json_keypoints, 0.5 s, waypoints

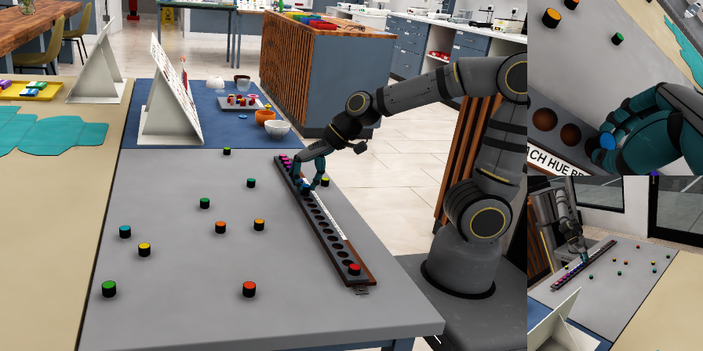R 326 -239 838, 0 0 -100, 96 -27 0, 14, tips 13 25 104, 20 52 105, 6 52 105. Base. Camera 700 678 1280, -26 -88 -40, -97 25 7
{"arm": {"points": [326.4, -239.2, 958.3, 310.0, -234.9, 838.3, 343.0, -244.0, 838.4], "thumb": [13.2, 24.9, 104.3], "index": [20.3, 51.7, 105.4], "middle": [5.6, 51.8, 105.0]}, "base": [0.0, 0.0, 0.000]}

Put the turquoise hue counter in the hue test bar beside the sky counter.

{"arm": {"points": [326.5, -238.9, 946.0, 307.8, -234.1, 825.9, 345.6, -244.5, 826.0], "thumb": [13.0, 21.7, 104.8], "index": [20.6, 54.4, 105.9], "middle": [5.7, 54.6, 105.4]}}
